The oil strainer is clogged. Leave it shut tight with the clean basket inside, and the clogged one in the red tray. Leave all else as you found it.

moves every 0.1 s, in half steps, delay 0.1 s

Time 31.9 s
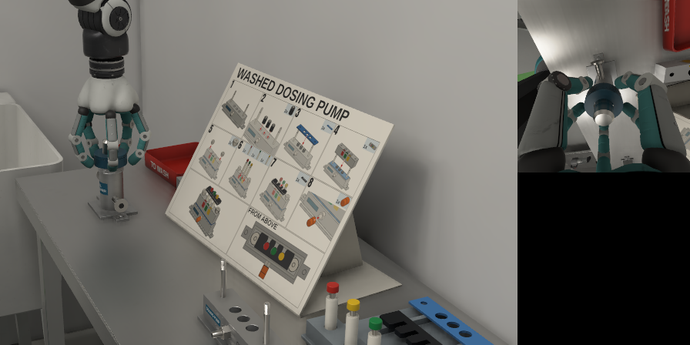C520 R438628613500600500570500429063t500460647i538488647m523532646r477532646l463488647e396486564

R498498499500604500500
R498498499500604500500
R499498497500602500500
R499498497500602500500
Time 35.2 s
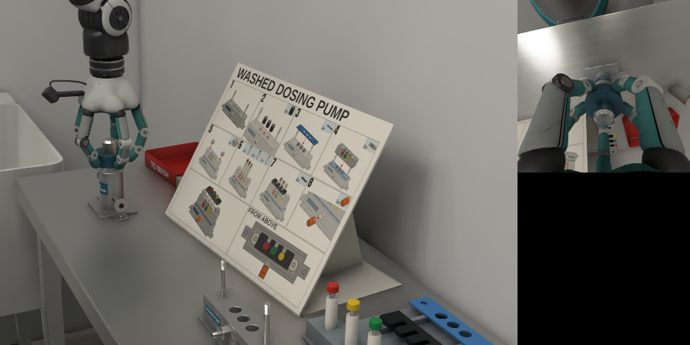C520 R438628613499600500553500585053t500466646i533490647m520528646r480528646l467490647e396486564

R498496496500396500500
R498496496500394500500
R498498496498394499500
R498496496498394499500
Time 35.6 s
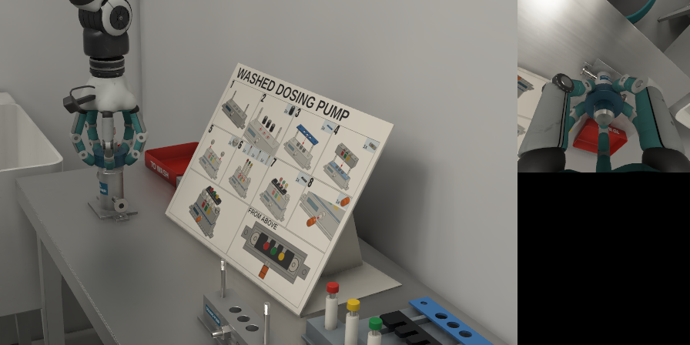C520 R438628613499600500478500597053t500466646i533490647m520528646r480528646l467490647e396486564

R498496496500392500500
R498496496500392500500
R498494496500396500500
R499494497500398500500
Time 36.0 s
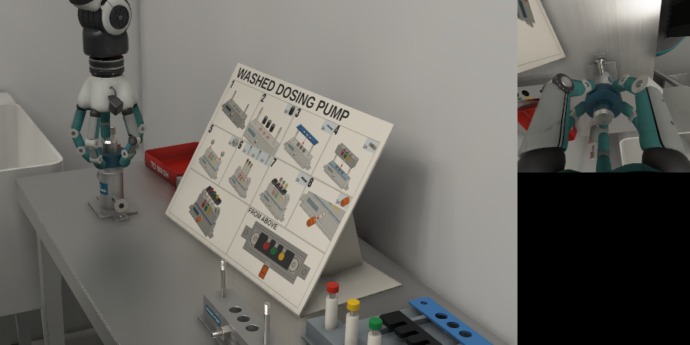C520 R438628613500600500414500551053t500466646i533490647m520528646r480527646l467489647e396486564

R499494497500398500500
R498494496500396500500
R499494497500396500500
R499496497500418500500
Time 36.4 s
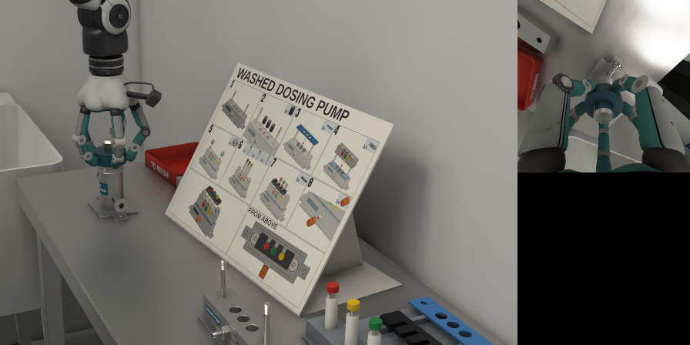C520 R438627613500600499403500477053t500465646i533490647m520527646r480528646l467489647e396486564

R499498497500458500500
R499498497
hold
hold
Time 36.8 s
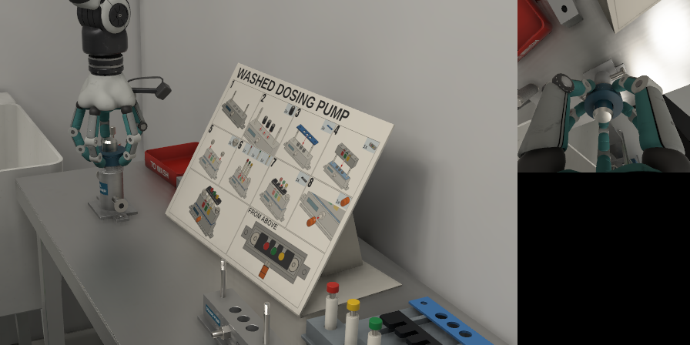C520 R438627613500600499419499442053t500466646i533490647m520527646r480528646l467490647e396486564

Rt500506498i491501497m495493497r505493497l509503497
R499500497t500501500i499500500m500499500r500499500l501500500
Rt500499500i501500500m500501500r500501500l499500500
R499498497m500501500r500501500
R499488497t500499500m500501500r500501500
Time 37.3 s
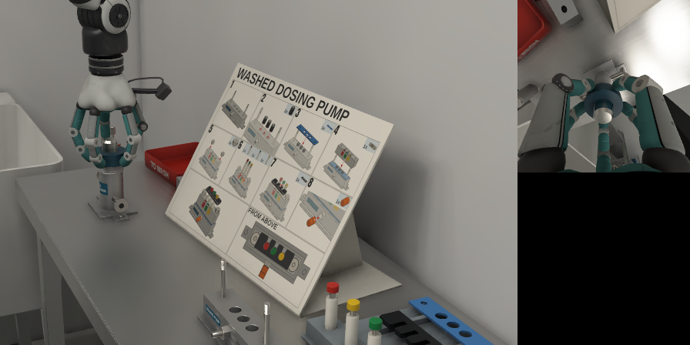C520 R438627613500600499418500442055t500464647i534489647m521528647r479528647l466489647e396486564

R499476497i501500500m501501500r499501500l499500500
R499468497t500499500i501499500
R499470497
R499482497i501499500l499499500
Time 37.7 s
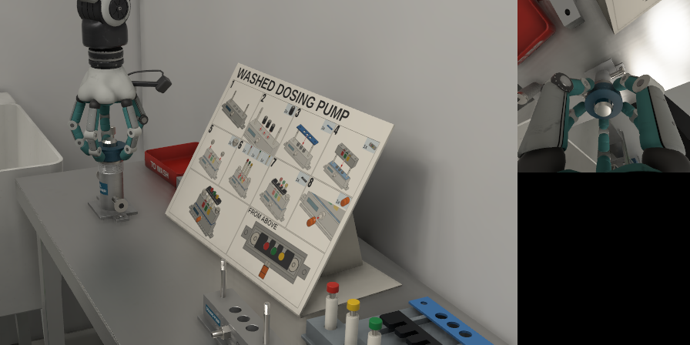C520 R438623613500600499418500442058t500463647i535489647m522530647r478530647l465489647e394484562

hold
Rr500501500
Rm501501500l500500499
Rt500502500i497501500m499498500r501498500l504501499
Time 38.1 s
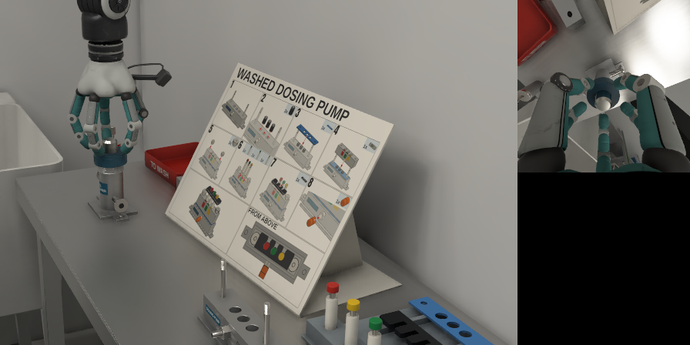C520 R438621613500600499418500442059t500462647i536488647m522530647r478530647l464488647e393483561

R497498498503496499500t500506500i494502500m497496500r503496500l506502500
R498498499503494499500r503496500l505502500
R499498497500496500500t500506500i494502500m497496500r503496500l505502500
Rt500506500i494502500m497496500r503496500l506502500
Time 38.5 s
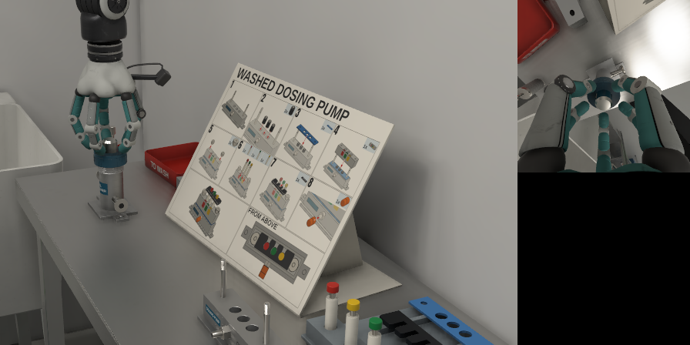C520 R438621613500600500420500440050t500468647i531490647m520527647r481527647l469490647e393483560

Rt500506500i494502500m497496500r503496500
Rt500506500i494502500m497496500r503495500l505502500
Rt500506500i494502500m497496500r503495500l506502500
Rt500506500i494502500m497496500r503495500l506502500
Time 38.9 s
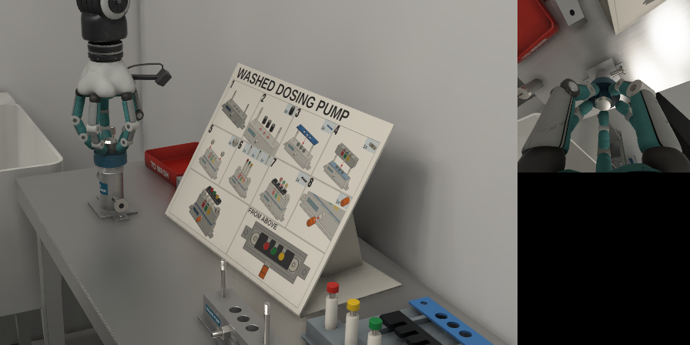C520 R438621613500600500420500440037t500475647i524492647m516522647r484522647l475492647e393483560

Rt500506500i494502500m497496500r503495500l506502500
Rt500506500i494502500m497495500r504495500l506502500
Rt500500499i493502499m497495499r504495499l506502499
Rt500499499i498501498m496495499r504495499l502500499
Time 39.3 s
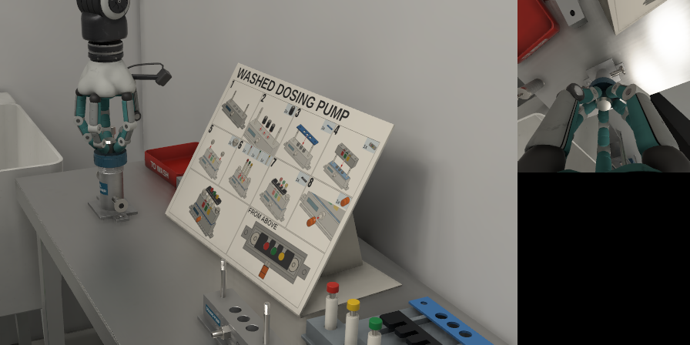C520 R438621613500600500420500440025t500481648i519494648m513517647r487517647l481494648e393483560

Rt500504498i495501497m499499499r502498498l504501498
Rt500509497i490503495m496495497r505494496l509503495
Rt500512495i484505492m493491494r508489493l515506492
Rt500513494i481506490m490487491r510486491l517506490
R499494497
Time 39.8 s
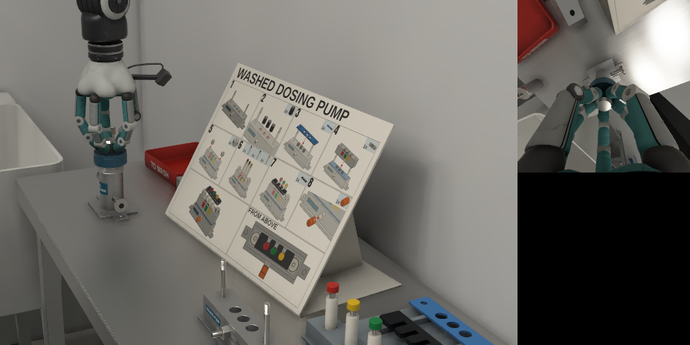C520 R438621613500600500420500440023t500482647i518494647m512516647r488516647l482494647e393483560

R498492496
R499486497m491487492
R499480497
R499480497
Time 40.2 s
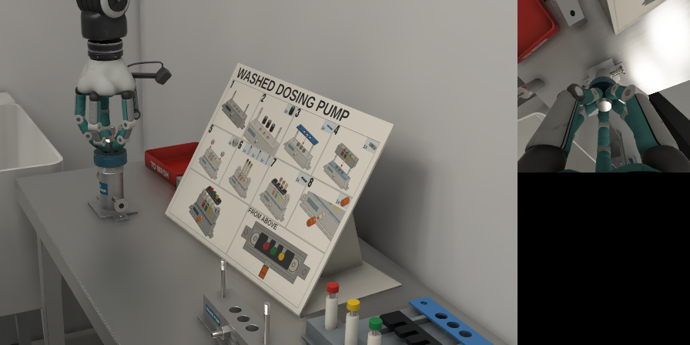C520 R438620613500600500420500440022t500483647i517495647m512516646r488516647l482495647e393483560

R499484497
hold
hold
hold
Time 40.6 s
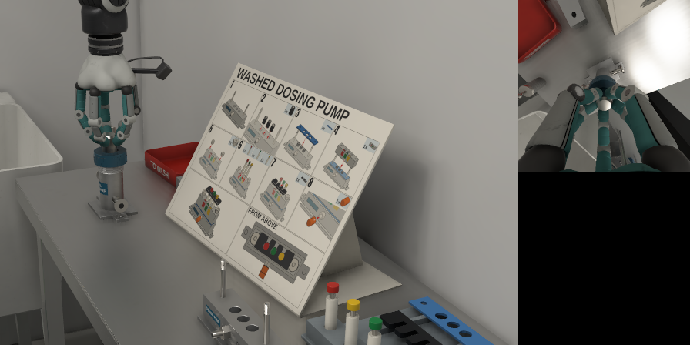C520 R438618613500600500420500440022t500483647i517494647m512516646r488516647l483495647e392482559

hold
R498488499500506500500
R498474496500514500500
R499456495500524500500
